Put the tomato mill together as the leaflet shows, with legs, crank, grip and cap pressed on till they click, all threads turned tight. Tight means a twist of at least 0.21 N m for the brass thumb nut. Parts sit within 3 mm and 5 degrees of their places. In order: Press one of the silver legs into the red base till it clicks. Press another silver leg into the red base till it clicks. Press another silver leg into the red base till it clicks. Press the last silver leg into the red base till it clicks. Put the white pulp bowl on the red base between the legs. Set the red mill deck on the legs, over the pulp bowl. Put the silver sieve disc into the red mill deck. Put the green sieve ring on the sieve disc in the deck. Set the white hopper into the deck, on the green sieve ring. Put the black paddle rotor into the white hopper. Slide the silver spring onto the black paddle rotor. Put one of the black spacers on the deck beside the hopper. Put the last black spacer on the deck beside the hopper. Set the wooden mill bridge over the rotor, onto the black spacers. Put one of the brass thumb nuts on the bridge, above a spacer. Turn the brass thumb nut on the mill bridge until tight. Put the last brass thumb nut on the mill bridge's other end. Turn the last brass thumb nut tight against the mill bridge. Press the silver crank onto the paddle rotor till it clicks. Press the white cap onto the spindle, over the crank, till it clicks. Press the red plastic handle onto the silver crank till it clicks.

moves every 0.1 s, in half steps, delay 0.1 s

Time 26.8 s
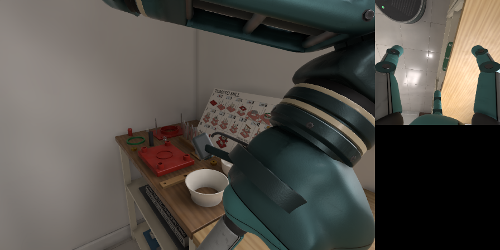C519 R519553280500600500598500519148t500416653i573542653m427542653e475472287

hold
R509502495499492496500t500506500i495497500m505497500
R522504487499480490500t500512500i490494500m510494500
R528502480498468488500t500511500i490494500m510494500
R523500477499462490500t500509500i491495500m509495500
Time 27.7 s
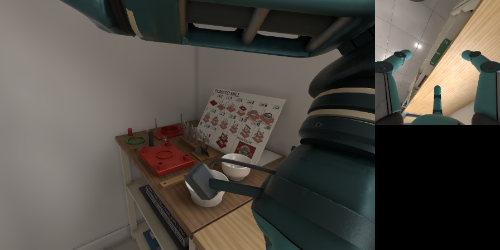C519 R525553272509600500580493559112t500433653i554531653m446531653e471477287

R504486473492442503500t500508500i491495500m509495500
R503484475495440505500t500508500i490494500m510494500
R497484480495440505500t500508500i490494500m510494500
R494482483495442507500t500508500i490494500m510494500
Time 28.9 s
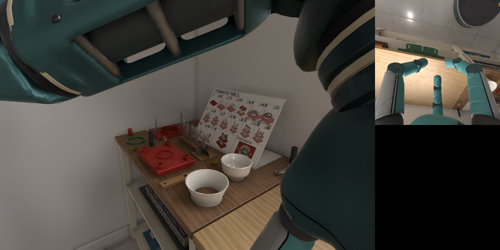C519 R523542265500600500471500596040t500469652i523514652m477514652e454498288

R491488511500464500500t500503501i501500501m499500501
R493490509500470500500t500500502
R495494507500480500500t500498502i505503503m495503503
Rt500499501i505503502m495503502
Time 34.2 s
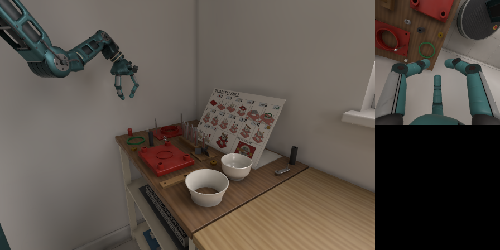C519 R427540479500600500408500461036t500473653i523513652m477513652e395502411

B555501512
B546500510
B536500508
B525500507
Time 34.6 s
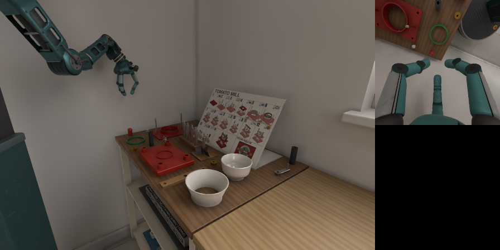C519 R421540506500600500410500457036t500473653i523513652m477513652e391502438

B514500505
B506500499
B504500488
B507500473
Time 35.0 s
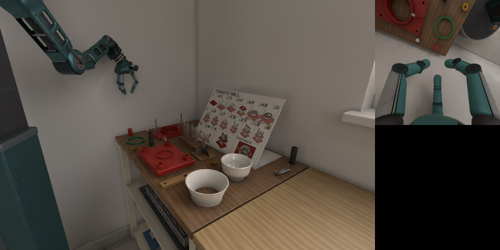C519 R419540512500600500410500456036t500473653i523513652m477513652e390502442

B512500458
R503504506 B517499445
B521499436
R504502501 B523499430
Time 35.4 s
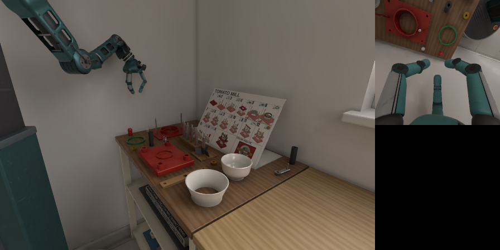C519 R437540511500600500405500469036t500473653i523513652m477513652e401502447

B524499427
B524498424
B523498426
B521498431
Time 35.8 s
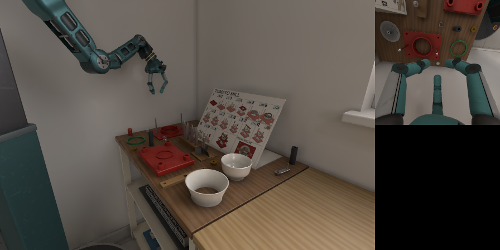C519 R467540505500600500400500490036t500473653i523513652m477513652e417502450

B519499441
B517499450
R498500500 B513499462
B508500474
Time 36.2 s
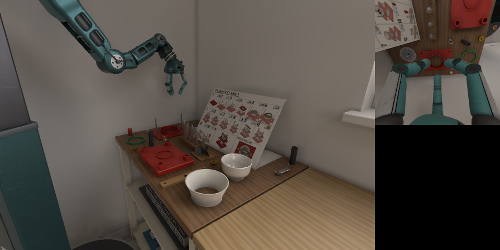C519 R486540497500600500400500506036t500473653i523513652m477513652e427502451

R496498501
hold
hold
R498498500
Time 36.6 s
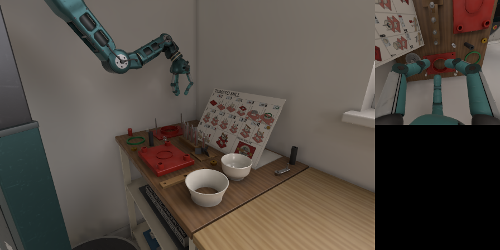C519 R491540495500600500401500510036t500473653i523513652m477513652e430502451

hold
hold
hold
hold
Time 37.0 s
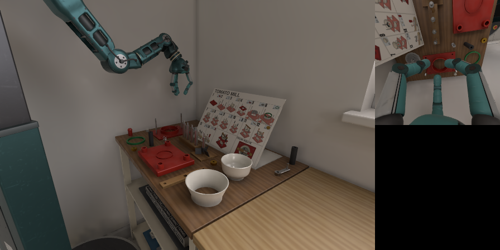C519 R491540495500600500401500510036t500473653i523513652m477513652e430502451

hold
hold
R500508500e500508500
R500522500e500522500
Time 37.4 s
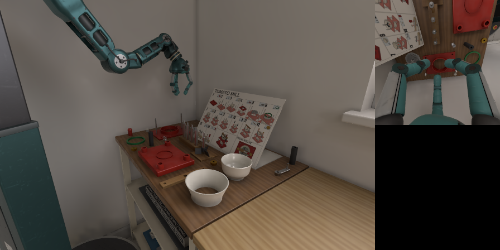C519 R491540495500600500401500510036t500473653i523513652m477513652e430502451

R500538500e500536500
R500548500e500542500
R500554500e498544498
R500548500e498542498
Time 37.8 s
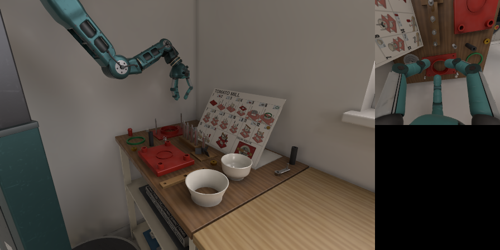C519 R491549495500600500401500510036t500473653i523513652m477513652e430511451

R500538500e500540500
R500538500e500540500
R500540500e500540500
R500538500e500540500
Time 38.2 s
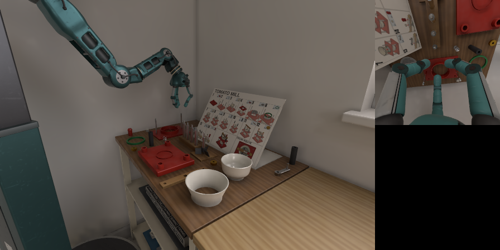C519 R491558495500600500401500510036t500473653i523513652m477513652e430519451

R500536500e500540502
R500538500e500540502
R500538500e500540500
R500530500e502538502
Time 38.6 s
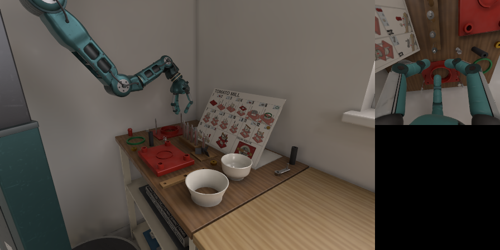C519 R491566495500600500401500510036t500473653i523513652m477513652e430528451

R500514500e503526504
hold
hold
hold
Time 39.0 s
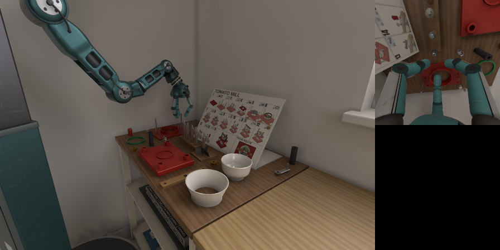C519 R491569495500600501401500510036t500473653i523513652m477513652e430531451

hold
R506504501
R512504502
R510502503
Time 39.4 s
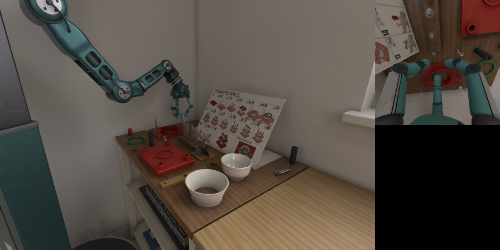C519 R492569495500600500401500510036t500473653i523513652m477513652e431531451

R504502501
hold
hold
hold
R507508489
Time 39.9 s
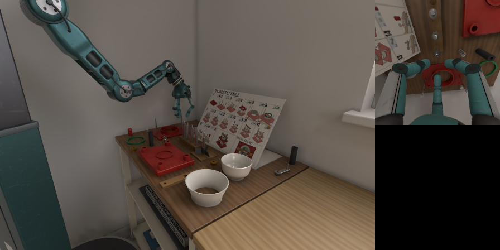C519 R493569495500600500401500510036t500473653i523513652m477513652e431530452

R511518480
R513536476498500500500
R511556478
R508570487
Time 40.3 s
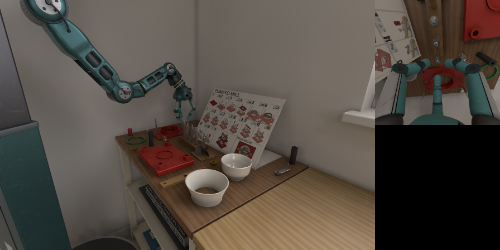C519 R495575491500600500401500510036t500473653i523513652m477513652e431532449

R503572495t500503500i498499500m502499500
R500560498t500505500i496498500m504498500
R498540500t500505500i496498500m504498500
R500520500t500505500i496497500m504497500
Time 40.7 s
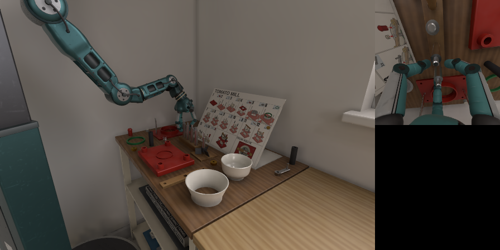C519 R496588490499600499401499510031t500477653i521512652m479512653e430533447

Rt500505500i496497500m504497500
Rt500505500i496497500m504497500
Rt500505500i496497500m504497500
Rt500505500i495497500m505497500
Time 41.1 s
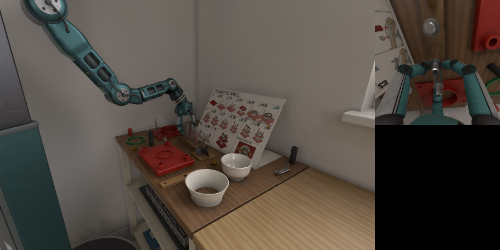C519 R496590490500600500401500510021t500482653i516509653m484509653e430533447

Rt500505500i495497500m505497500
Rt500505500i495497500m505497500
Rt500507497i491495495m509495495
Rt500520487i474485480m526485480
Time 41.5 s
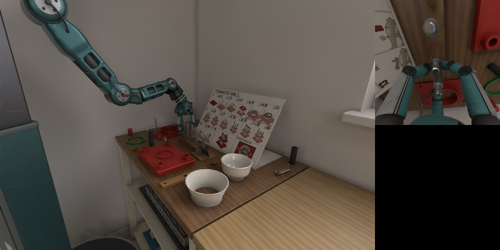C519 R496590490500600500401500510012t500487653i513507654m487507654e430533447

R500500500t500531476i462478463m538478463
R500488500t500533474i460477459m540477459
R500472500
R500450500t500531476
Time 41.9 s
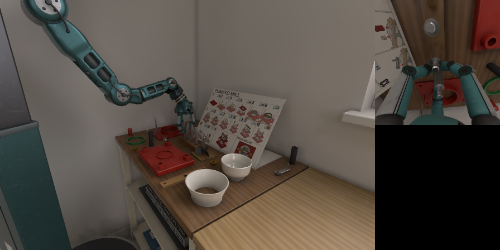C519 R496587490500600500401500510008t500489651i512507652m488507652e430533447

R500432500
R495430495
R488440486500500500500
R476460471
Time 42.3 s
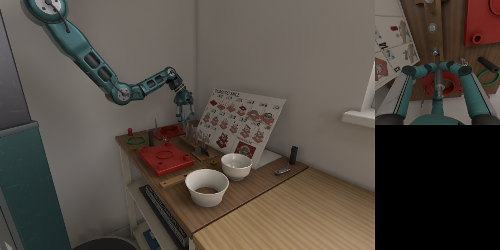C519 R495574489500600500401500510008t500489651i512507652m488507652e430533447

R462478457
R447500439
R437516426
R437522426
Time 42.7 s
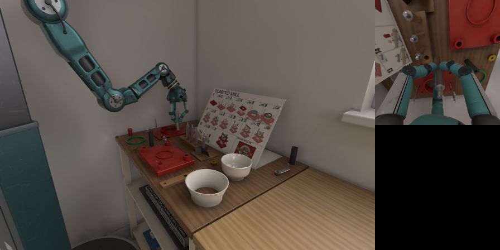C519 R484573477500600500401500510008t500489651i512507652m488507652e421540438

R444522433
R463522455
R481520476
R495512493
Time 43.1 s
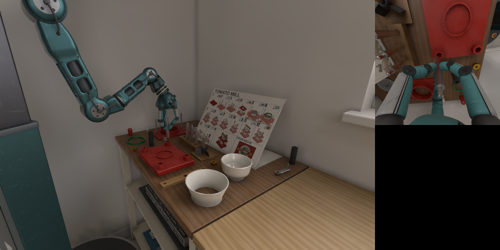C519 R476577467500600500401500510008t500489651i512507652m488507652e412545429

R500506500
hold
hold
hold
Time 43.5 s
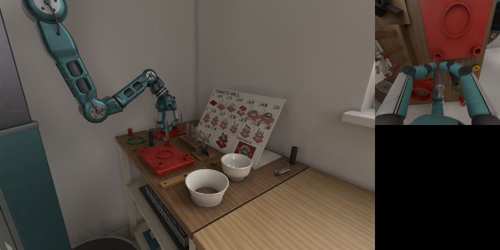C519 R476578467500600500401500510008t500489651i512507652m488507652e411545429

R502504500499500506500
R504510499499500510500
R504516501499500508500
R502520500t500531478i460478460
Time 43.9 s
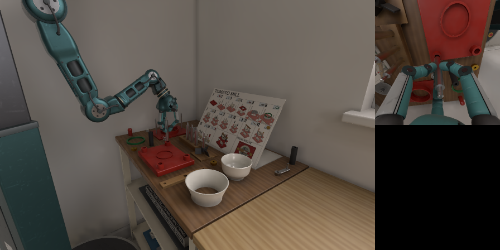C519 R476579466495600499401496510008t500489651i512507652m488507652e413544430

R500520500
R500516498
R500508500
hold
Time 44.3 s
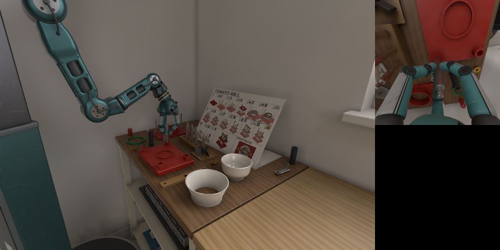C519 R476583466495600499401495510008t500489651i512507652m488507652e413545429

hold
R500500500i460478459m540478459
R500502500
R500510500i460478459m540478459
R500518500i460478459m540478459
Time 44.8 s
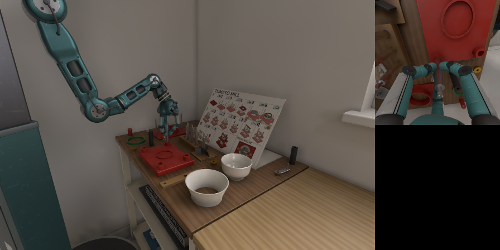C519 R476584467495600499401495510008t500489651i512507652m488507652e412545429

R498522500i460478459m540478459
R498524498500500502500i460478459m540478459
R498532498499500504500t500530478i460478460m540478460
R498538500t500531476i461477461m539477461
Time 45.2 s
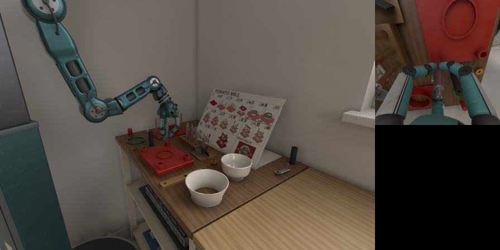C519 R476586466495600500401495510008t500490651i512507651m489507651e412545429

hold
hold
R498526500
R498514500498500502500
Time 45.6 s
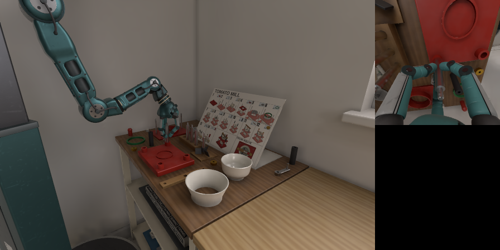C519 R476586466495600500401495510008t500490650i512507651m489507651e413545429

R500504500
R500496500500500500500
R500494500
hold
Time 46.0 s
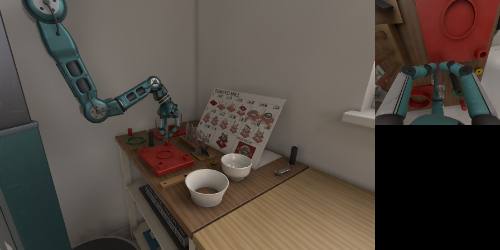C519 R476586466495600499401495510008t500490650i512507651m489507651e412545429

hold
R500496502t500517490i477487484m523487484
R500498502t500500499i499500500m501500500
Rt500499500i501500500m499500500
Rt500499500i501500500m499500500
Rt500499499i501500499m499500499
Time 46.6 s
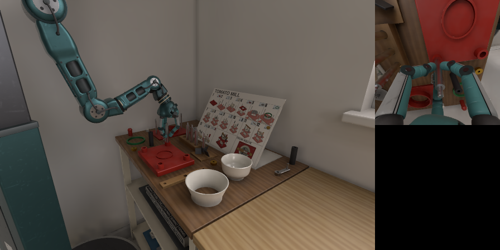C519 R476585466495600500401495510013t500487651i514508652m487508652e412545429

R500500500t500498499i501500499m499501499
R500488500t500490501i507504500m492505500
R500472500t500488502i510506500m490506501
R500448500t500490502i508505501
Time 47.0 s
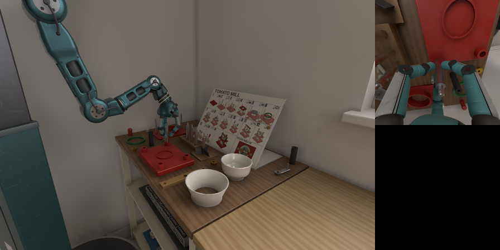C519 R476585467495600500401495510019t500484650i516509652m485509651e412545429

R500432500t500495501
R500424500i501500500
R502426502t500499500
R518442512500500500500t500499500
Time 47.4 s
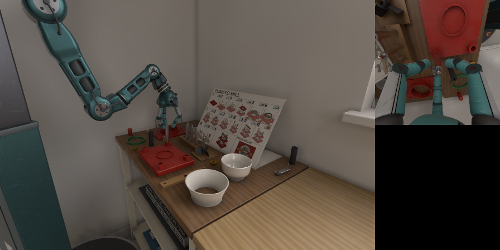C519 R476571467495600500401495510038t500474652i524514653m476514652e416543432

R538464523500502498500i499500500m501500500
R562494536499502496500
R580514549499502494500
R584522553499504494500
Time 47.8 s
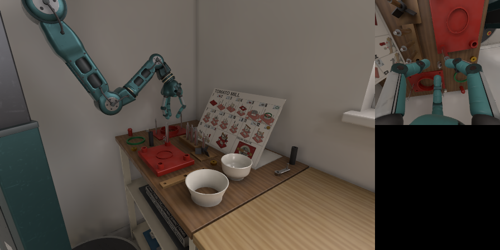C519 R484563471497600500401497511037t500473652i523513652m477513652e424539438

R577524548m501500500
R553524533501502496500t500501500
R527522516
R509514505
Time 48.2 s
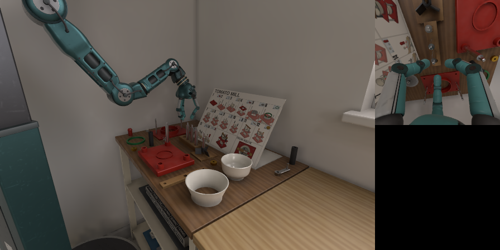C519 R499568480499600499401499513037t500473652i523513652m477513652e433532445

hold
hold
hold
hold
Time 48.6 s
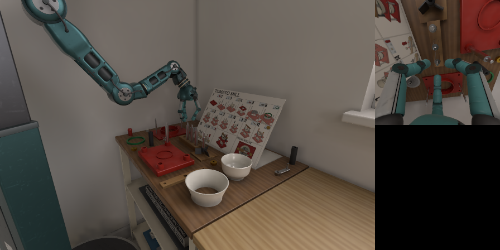C519 R500570481500600500401500513036t500474652i523513652m477513652e434532445

R500512502
R500526502
R500544502
R500560502
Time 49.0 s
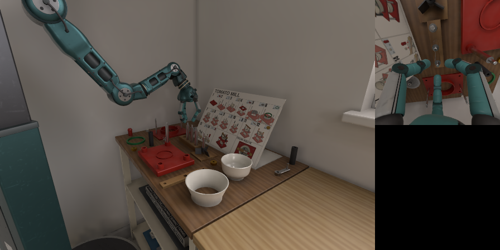C519 R501572481500600500401500513036t500474652i523513652m477513652e433533445

R500568500
R500564500t500502500i498499500m502499500
R500550500t500505500i496498500m504498500
R498534500m504498500
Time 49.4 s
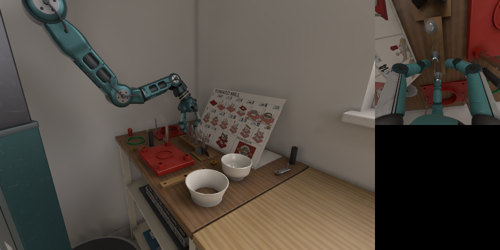C519 R501587482500600499401500513034t500475652i522513652m478513652e431534444

R498516500t500505500i496498500m504498500
Rt500505500i496498500m504497500
Rt500505500i496498500m504497500
Rt500505500i496498500m504497500
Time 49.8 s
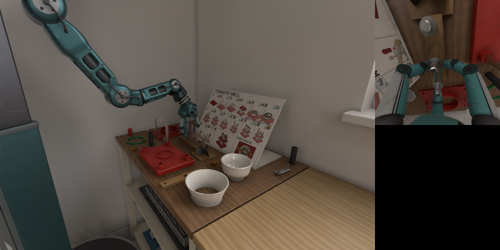C519 R501590482500600500401500513024t500481652i518511652m482510653e431534443

Rt500505500i496498500m505497500
Rt500505500i496498500m505497500
Rt500505500i496498500m505497500
Rt500506497i492495496m508495495
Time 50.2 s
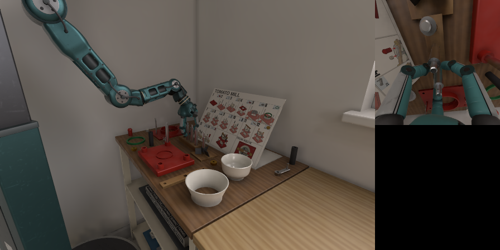C519 R501590482500600500401500513014t500486653i515508653m487507653e431534443

Rt500519488i475486482m525486481
R500498500t500531477i463478465m537479464
R500488500t500533474i460477460m540477459
R500474500t500532475i461477461m539478460
